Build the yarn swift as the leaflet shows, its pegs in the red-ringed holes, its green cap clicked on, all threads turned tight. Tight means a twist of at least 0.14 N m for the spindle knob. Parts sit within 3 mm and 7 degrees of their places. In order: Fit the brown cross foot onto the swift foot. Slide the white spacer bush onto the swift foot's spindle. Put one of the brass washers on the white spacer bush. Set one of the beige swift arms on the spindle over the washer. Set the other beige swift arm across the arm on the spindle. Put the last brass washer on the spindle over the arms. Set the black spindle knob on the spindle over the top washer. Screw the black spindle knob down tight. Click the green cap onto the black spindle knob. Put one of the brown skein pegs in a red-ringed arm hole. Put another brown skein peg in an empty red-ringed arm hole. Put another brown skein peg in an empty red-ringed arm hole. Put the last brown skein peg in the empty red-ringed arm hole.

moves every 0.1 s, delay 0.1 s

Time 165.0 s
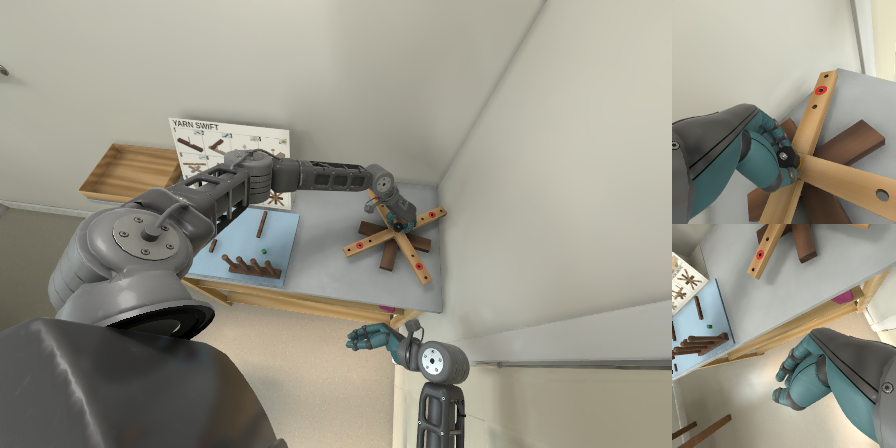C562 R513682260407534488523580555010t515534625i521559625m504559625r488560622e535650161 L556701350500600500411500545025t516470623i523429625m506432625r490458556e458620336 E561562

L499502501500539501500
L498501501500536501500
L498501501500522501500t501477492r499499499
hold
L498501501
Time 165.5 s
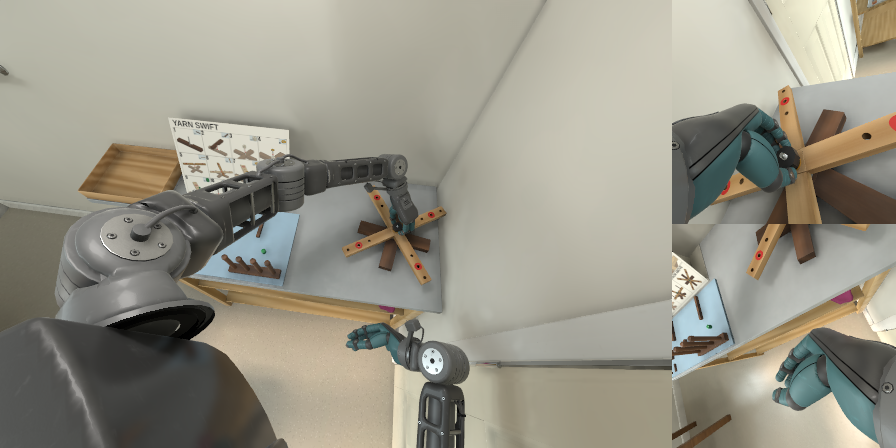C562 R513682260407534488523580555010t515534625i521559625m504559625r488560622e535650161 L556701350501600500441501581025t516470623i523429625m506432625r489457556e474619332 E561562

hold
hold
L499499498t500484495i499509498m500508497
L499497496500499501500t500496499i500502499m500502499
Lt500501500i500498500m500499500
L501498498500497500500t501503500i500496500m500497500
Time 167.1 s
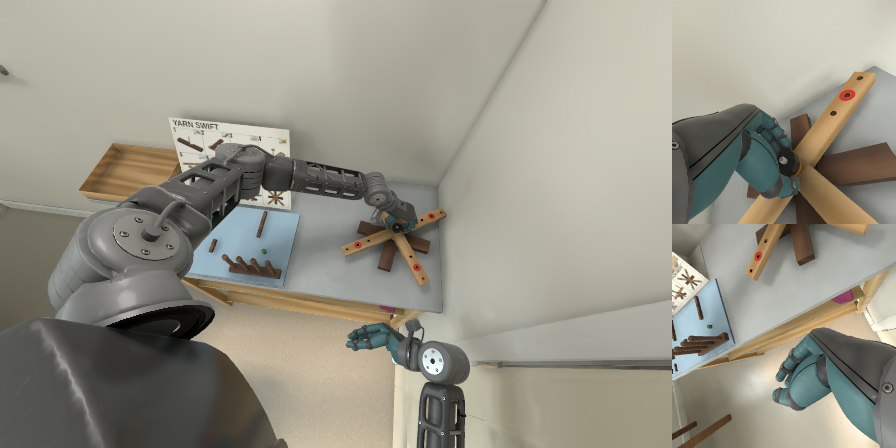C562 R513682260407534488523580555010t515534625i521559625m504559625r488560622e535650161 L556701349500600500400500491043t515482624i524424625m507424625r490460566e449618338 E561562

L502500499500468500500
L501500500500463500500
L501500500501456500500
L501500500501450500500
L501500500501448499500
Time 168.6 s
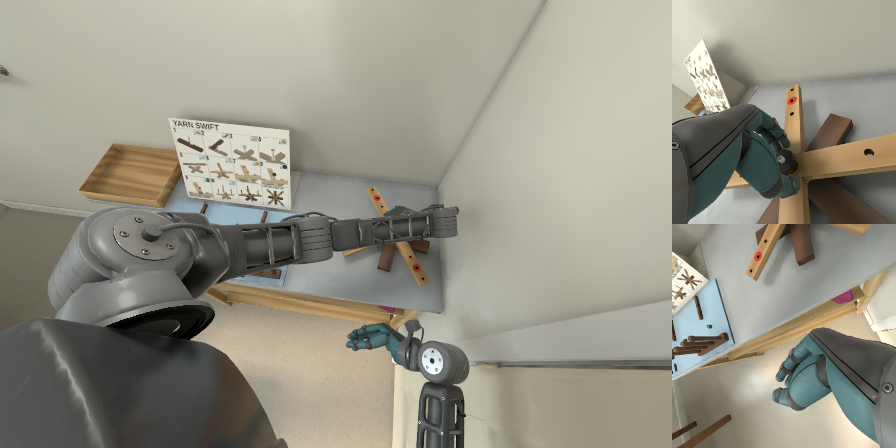C562 R513682260407534488523580555010t515534625i521559625m504559625r488560622e535650161 L556702348500600500570500429043t515482624i524425625m507424625r490460566e488633305 E561562

hold
hold
hold
Lt500496500i500504500m500505500
L500500500500499500500
L499500500t500496500i500505500m500505500
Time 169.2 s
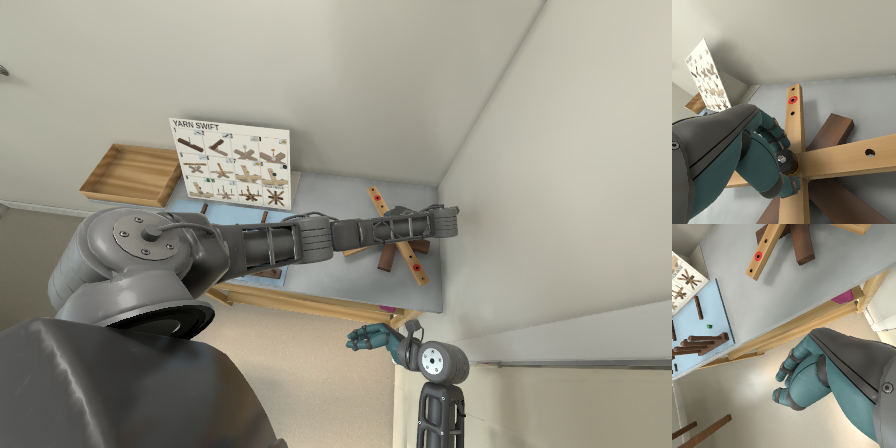C562 R513682260407534488523580555010t515534625i521559625m504559625r488560622e535650161 L556701348500600500570500429041t515481624i524425625m507425625r490460566e488634305 E561562

L499500499500500500500t500497500i500504500m499500500
Lt500497500i500504500
Lt500497500i500502500m500499500
Lt500497500i500499500
L499501499500501500500t500497500i500499500
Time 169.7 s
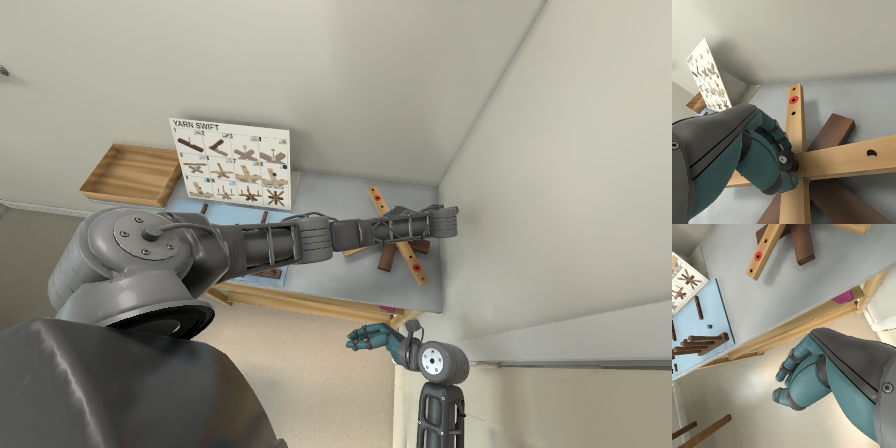C562 R513682260407534488523580555010t515534625i521559625m504559625r488560622e535650161 L555701348500600500571500429031t516475624i524430626m506428625r490460566e488634305 E561562

L499502499500505500500t499497500
L500504500500512500500t500499500i500503500m500502500
L500503500500524500500t501489497i499508498m500507498r500500498e475509511
L500501500500536500500t502479493i498513497m500511496r500500497
L499501500499545501500t501483495i499509498m500508497r500500497
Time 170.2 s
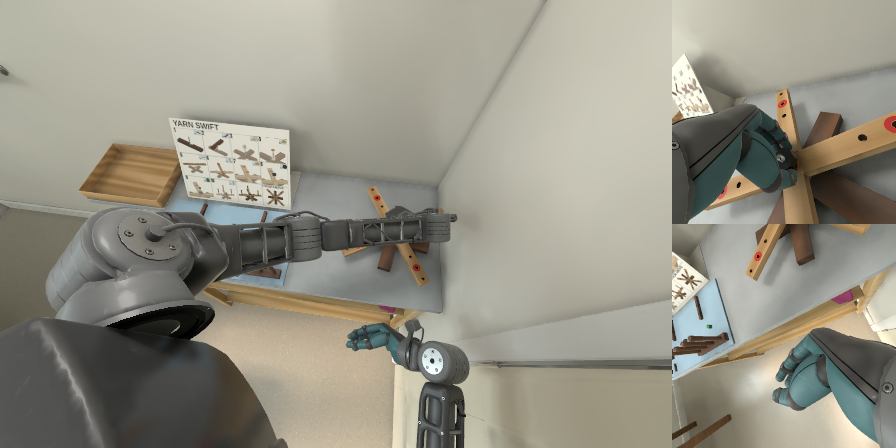C562 R513682260407534488523580555010t515534625i521559625m504559625r488560622e535650161 L555702349500600500550500414026t516472624i524432625m506430625r490460565e482636308 E561562

L500501500499550501500t500483495i499509498m500508498r500500497
L499501500499552500500t500481493i499510497m499509497r500500497e451495530
L499501500499552500500t501478492i499511497m499510497r500500497
L499501501499552500500t501477492m500511496r500499497
L499501502499552500500i498511497r500499497e467477530
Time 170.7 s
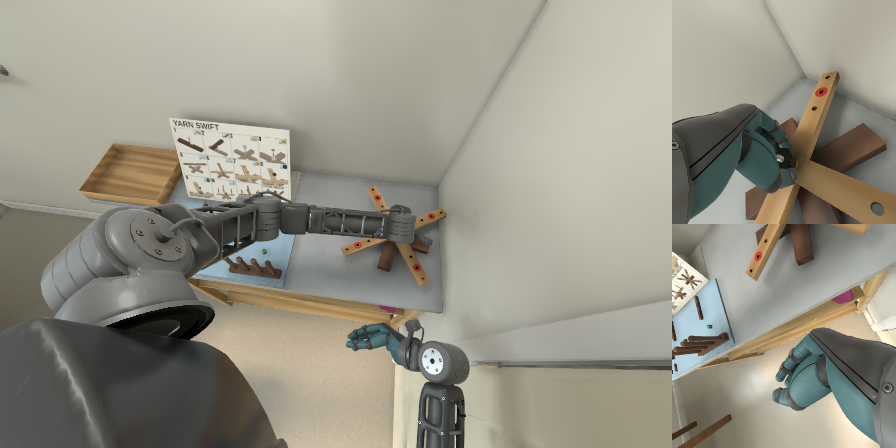C562 R513682260407534488523580555010t515534625i521559625m504559625r488560622e535650161 L556702349499600500453500412024t516471623i524433625m506431624r490459559e454634324 E561562

L499501502499550499500
L500501502499548499500
L500501503499542500500r500499499
L500501503499534500500
L500501504499530500500
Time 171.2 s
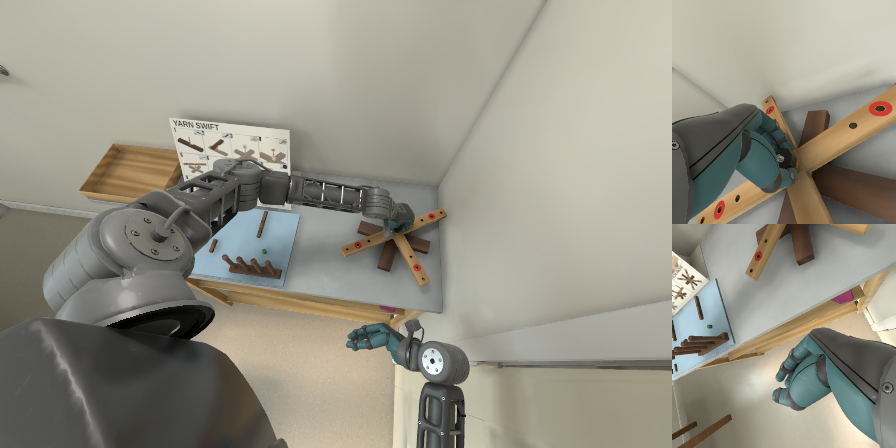C562 R513682260407534488523580555010t515534625i521559625m504559625r488560622e535650161 L555702349499600500404499473024t516471623i523433625m506431624r490458557e448621336 E561562

L500501504499529500500
L500501505500528500500e513486508
L501501505500528500500
L501501505500528500500
L501501503500531500500t499477492m500510497r500499499
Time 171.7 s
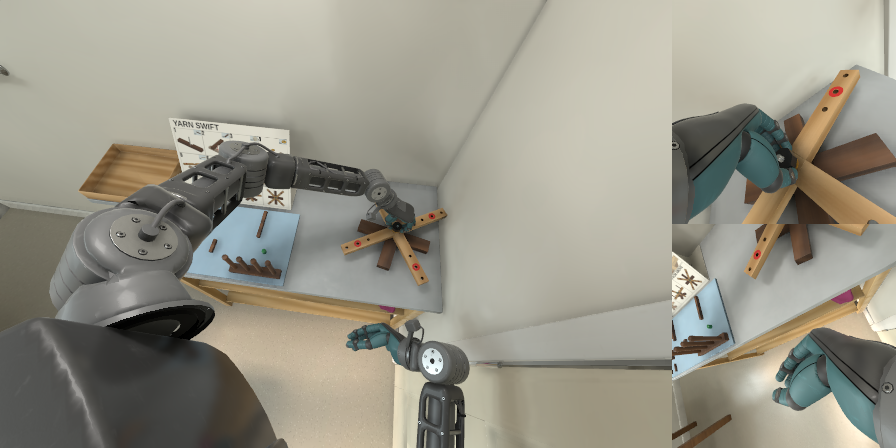C562 R513682260407534488523580555010t515534625i521559625m504559625r488560622e535650161 L556702350500600500403500525024t517471623i524433625m506431624r490458556e454616339 E561562

L501501502500536501500
L502500502499539501500
L502500503499541500500
L502500503500539500500
L502499502500525500500
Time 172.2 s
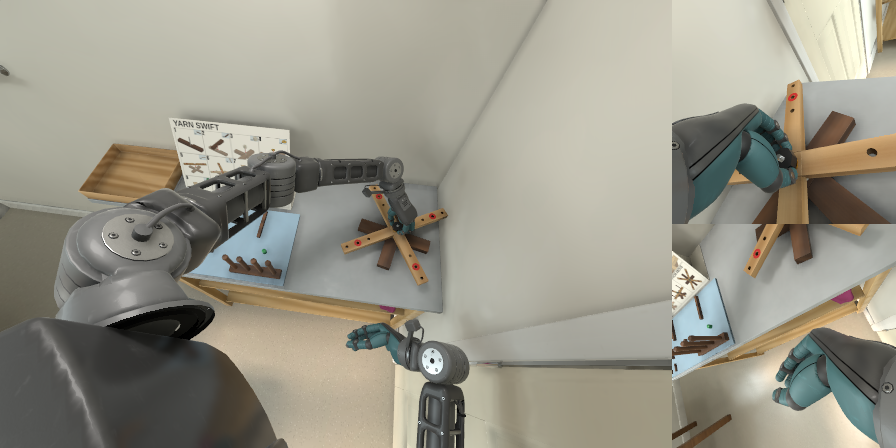C562 R513682260407534488523580555010t515534625i521559625m504559625r488560622e535650161 L556702350501600500442500581024t517471623i524433625m506431624r490457556e474618332 E561562

hold
hold
L502500501500500501500
Lt498477492i499511497
hold
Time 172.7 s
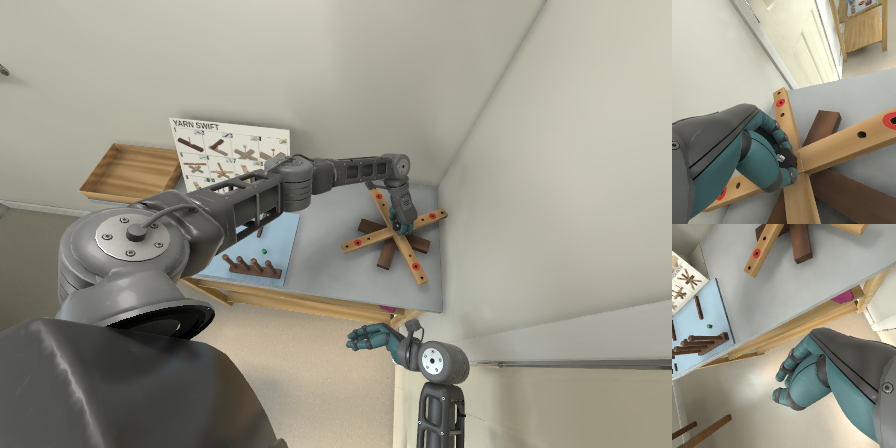C562 R513682260407534488523580555010t515534625i521559625m504559625r488560622e535650161 L556702350500600500449500586024t516471623i524433625m506431624r490457556e478617331 E561562

L501499501
L497499502
L492500502
L489500503
L488500502
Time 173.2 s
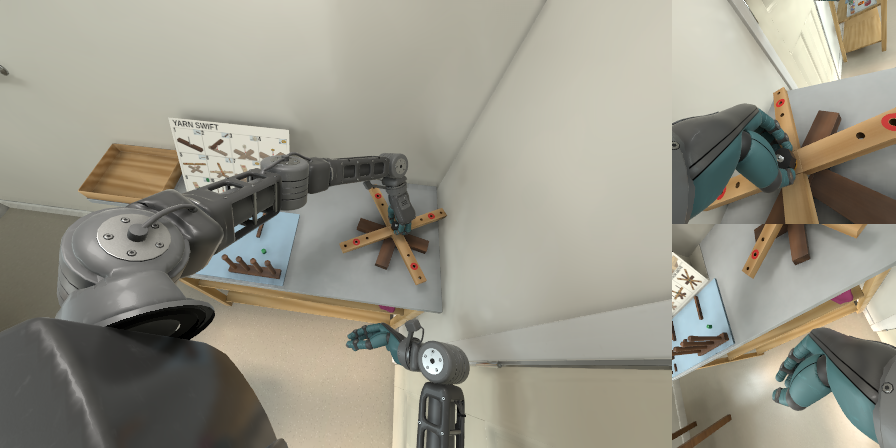C562 R513682260407534488523580555010t515534625i521559625m504559625r488560622e535650161 L553702351500600500449500586024t513470623i524433625m507430625r490457556e474618332 E561562

L488500502
L489500502
L493500501t503478492m499512496
hold
L500500500
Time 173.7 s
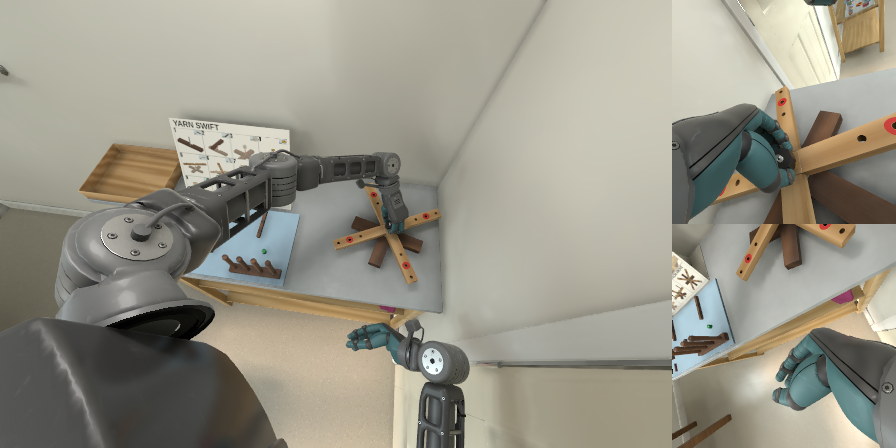C562 R513682260407534488523580555010t515534625i521559625m504559625r488560622e535650161 L549702351500600500449500586024t513470623i524434625m506430625r490457556e469618334 E561562

hold
Lt503483495i498508498m500509497
L502498500t501494498i499503499m500503499
L504497500t500501500i500499500m500499500
Lt500503500i501497500m500497500
L503498500500497500500t499504500i500495500m500495500
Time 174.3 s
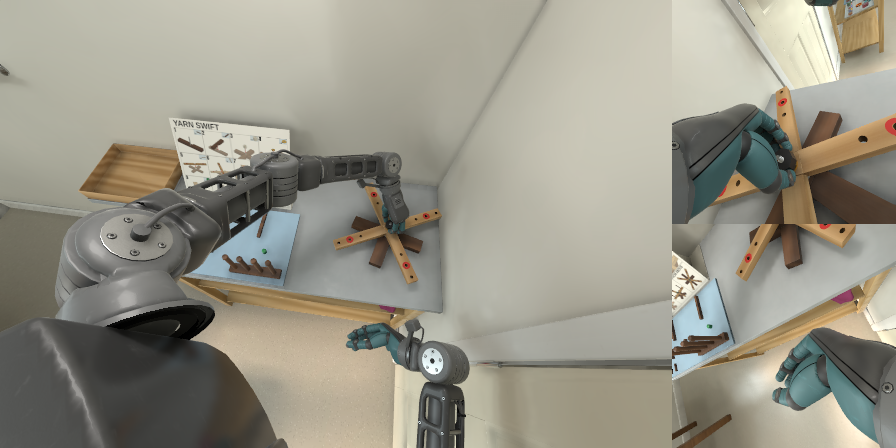C562 R513682260407534488523580555010t515534625i521559625m504559625r488560622e535650161 L550701351500600500449500586028t513473624i524432625m506428625r490457556e470618334 E561562

L501499500500483500500t501509500i500492500m500494500r500502504
L499501499501468500500t502510500i499495500m500498500r500503506
L497502499501460499500t502505500r500502507
L499500499500457499500r500501506e457494510
L500500499500460499500
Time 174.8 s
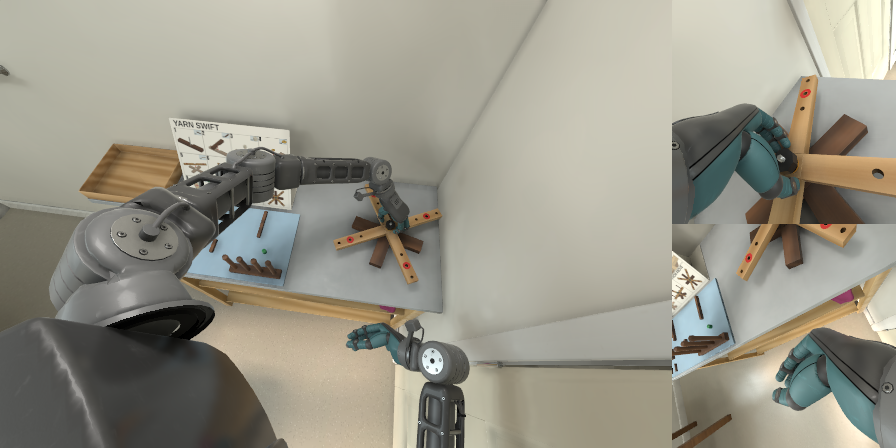C562 R513682260407534488522580555010t515534625i521559625m504559625r488560622e535650161 L550701351499600501412499547043t515482624i524425625m506424625r490460563e453618338 E561562

L499500499500465499500t500499501r500500502
L499500498499468499500r500500501e482499501
L500500497499469499500r500500501e483510494
L501501497500469499500e485522485
L501500498500468500500e487531477
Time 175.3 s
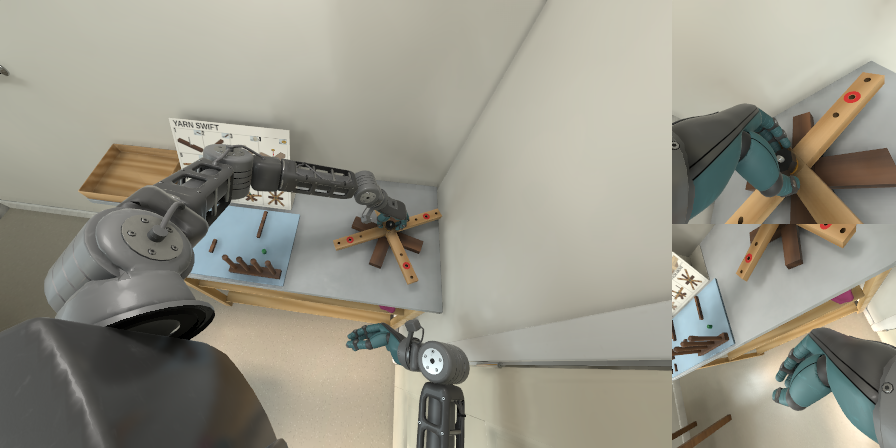C562 R513682260407534488523580555010t515534625i521559625m504559625r488560622e535650161 L550701351500600500400500494042t515481625i524425625m506424625r490460566e444617339 E561562

L501500499500464500500
L501500500501458500500
L501500501501453500500
L501500500501450500500
L501500500501449500500
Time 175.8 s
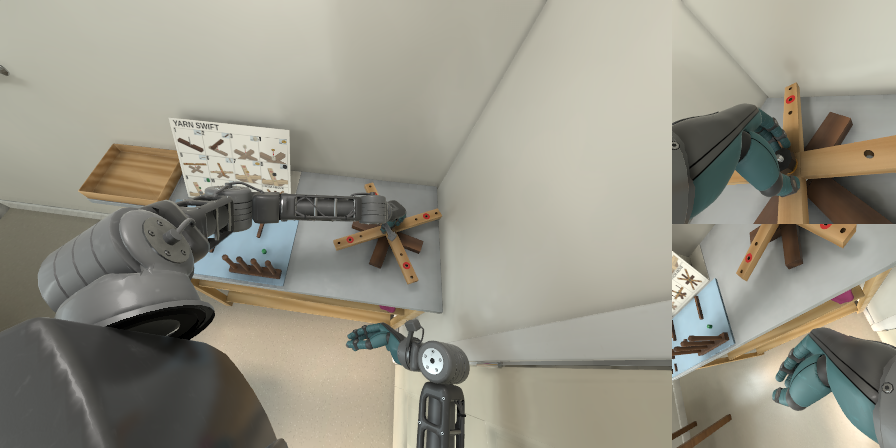C562 R513682260407534488522580555010t515534625i521559625m504559625r488560622e535650161 L549701351500600499437500422042t515481625i524425625m506424625r490460566e444636322 E561562

L501500500501449500500
L500500500501449501500
L500500500501449501500e549508473
L501500500501450501500
L501499500500454501500
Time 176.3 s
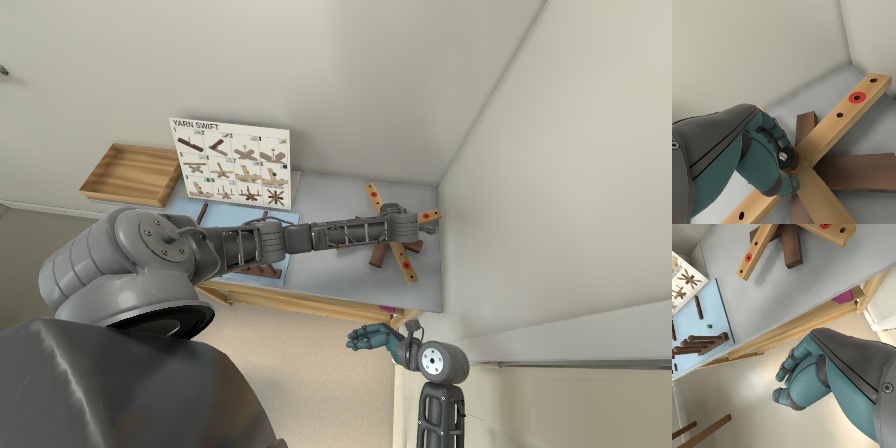C562 R513682260407534488523580555010t515534625i521559625m504559625r488560622e535650161 L549702351501600500516500401042t515481625i524425625m506424625r490460566e460644308 E561562

L501500498500463501500e541491490
L501500498500479501500
hold
hold
hold
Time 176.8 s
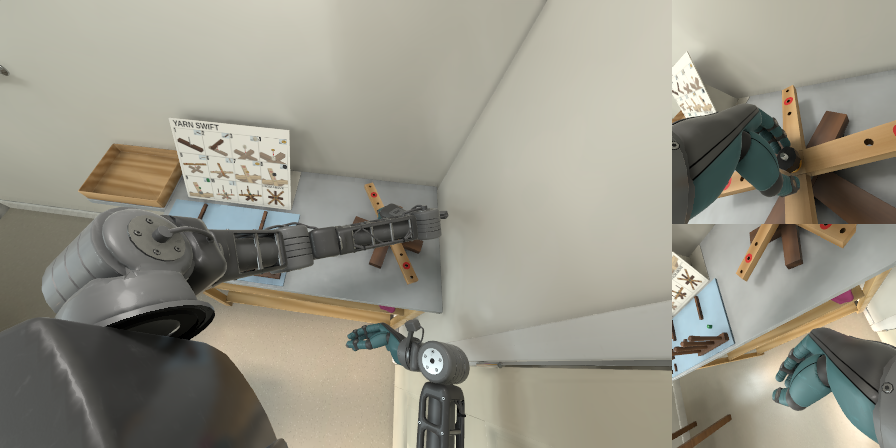C562 R513682260407534488523580555010t515534625i521559625m504559625r488560622e535650161 L549702351500600500557500418042t515481625i524425625m506424625r490460566e476641303 E561562

L500500500500500500500t500495500i500504501m500504501
L500500501500499500500
Lt500495500i500505500m500505500
Lt500495500i500502500m500506500
L500500500t500495500m500506500
Lt500495500m500505500
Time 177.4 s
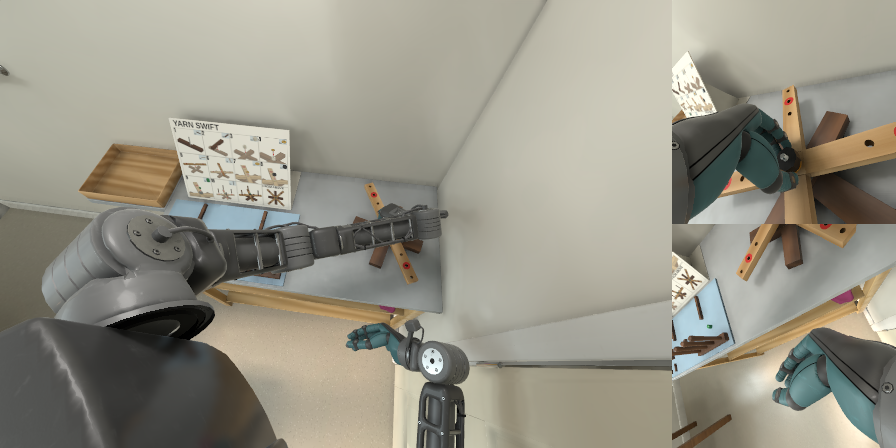C562 R513682260407534488523580555010t515534625i521559625m504559625r488560622e535650161 L549702351500600500558500418030t515474625i524429626m506431626r490460566e477641303 E561562

L501500500t500498499m500500499
L501501500500502500500t501490497i499508498m500506497r500500499
L501502500500506500500t502480494i499513497m500511496r500500497
L500503500500511500500t503473490i498517495m500515494
L500502500500523500500t503476491i499514496m500513495r500500497
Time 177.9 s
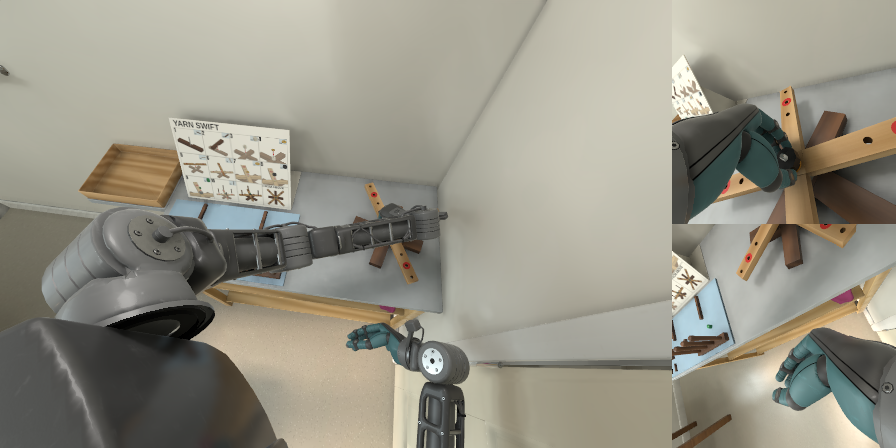C562 R513682260407534488523580555010t515534625i521559625m504559625r488560622e535650161 L549702351500600500551500414024t515472624i524431625m506434625r490460563e475642304 E561562

L501502499499535500500t503473490i498514496m500513495r500500497
L500502499499544500500e456501521
L500503499499548500500r500500497
L499503499499550500500
L499503498499551500500r500499497e458485530
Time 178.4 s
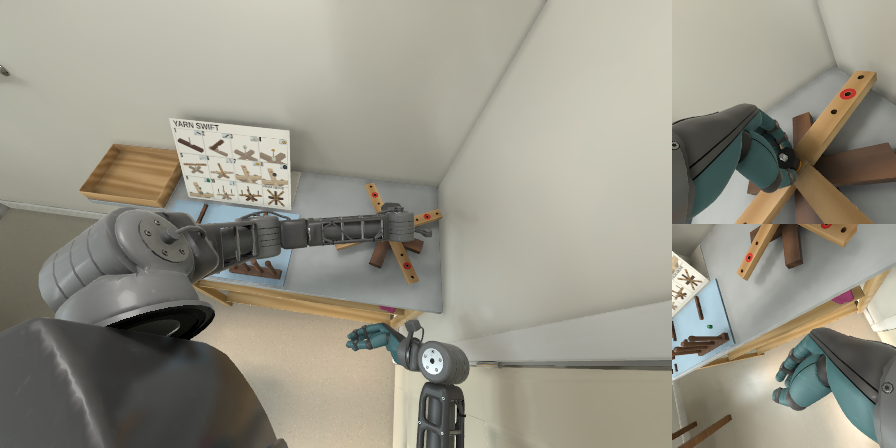C562 R513682260407534488523580555010t515534625i521559625m504559625r488560622e535650161 L549702352500600500476500403024t514471624i524431625m506434625r490460559e453641314 E561562

L499503498499551500500
L499503498499551500500
L499504498499548500500t504474490r500499499
L499504498499545500500
L498504498499541500500
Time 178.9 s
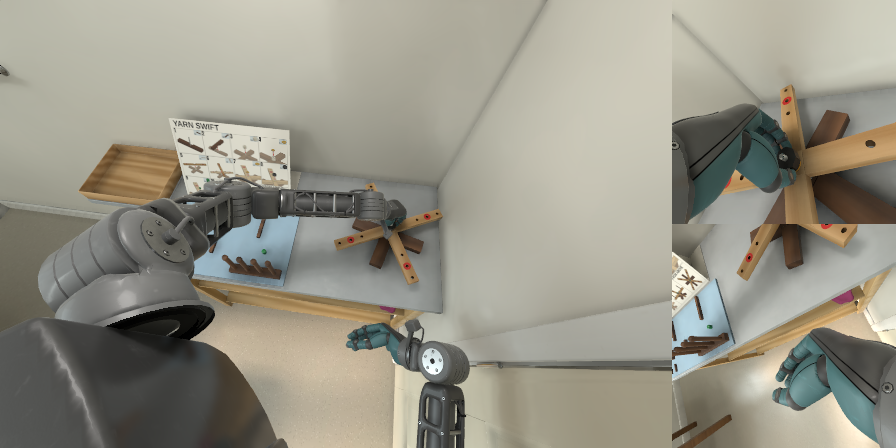C562 R513682260407534488523580555010t515534625i521559625m504559625r488560622e535650161 L550701352500600501410500457024t514471624i524431625m506434625r490458557e441628330 E561562

L498504499499536500500r500499499
L498504499499532501500
L498504500499531501500e513486510
L498504500499531501500
L497503500500532501500
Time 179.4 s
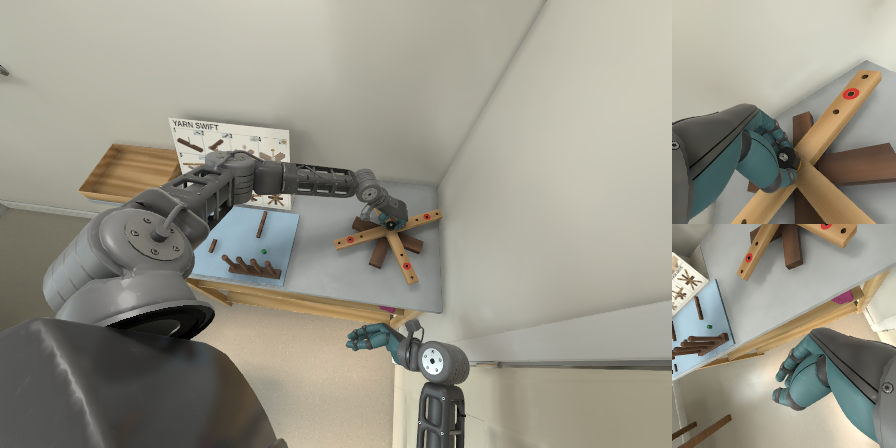C562 R513682260407534488523580555010t515534625i521559625m504559625r488560622e535650161 L550701352500600500401500516024t515471624i524431625m506434625r490457556e446620337 E561562

L498503500500534501500
L498503500500539501500
L498503501500544501500
L498503501500544501500
L498502501500538501500
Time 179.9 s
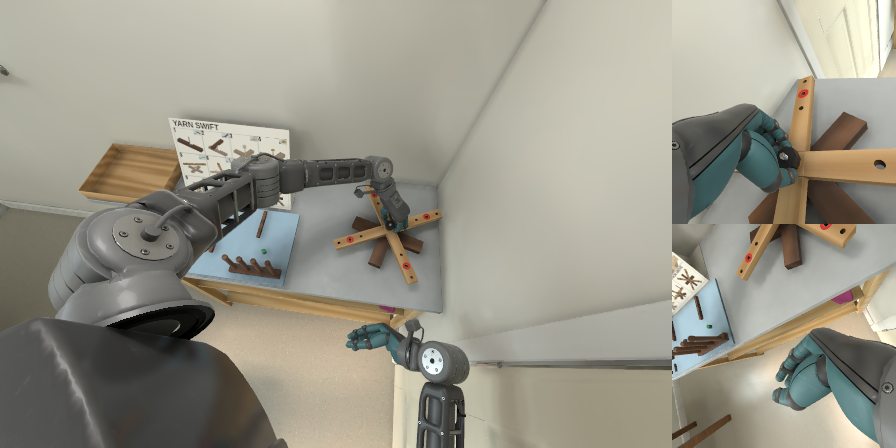C562 R513682260407534488523580555010t515534625i521559625m504559625r488560622e535650161 L550701352501600500436501577024t516471624i524430625m506434625r490457556e464621334 E561562

L497502501500523502500
L497502501500509502500
hold
hold
L498500498t502482494i499511497m499509497
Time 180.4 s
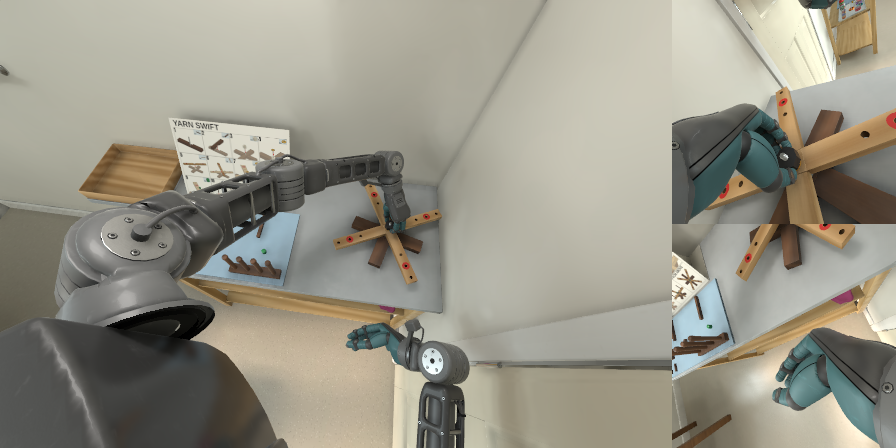C562 R513682260407534488523580555010t515534625i521559625m504559625r488560622e535650161 L550702352500600499453501588024t516471624i524430625m506434625r490457556e473619332 E561562

L498499497t500495499i500503500m500503500
L498499497t500501500i500499500m500499500
L500499498500497500500t500503500i500496500m501496500
L500500499500484500500t500505500i500494500m500494500
L500500499500469500500t500508500i500493500m500492500r500502505e459503510
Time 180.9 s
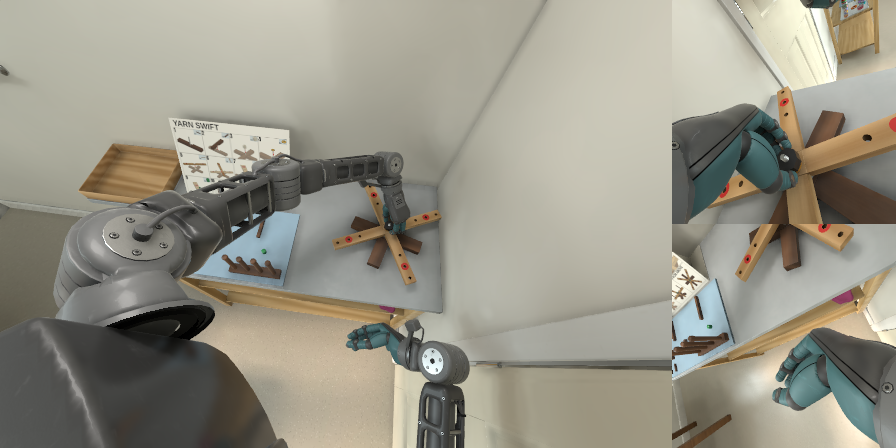C562 R513682260407534488523580555010t515534625i521559625m504559625r488560622e535650161 L550701351500600500445500583033t515476624i524427625m506430625r490457556e468620333 E561562

L498501499501459500500t500508500i500498500r500503506
L499500499501455499500t500504500r500502507
L500500499500456498500r500501505
L501500498500460498500t500499500r500500504e469506497
L501500498500463499500e475517487
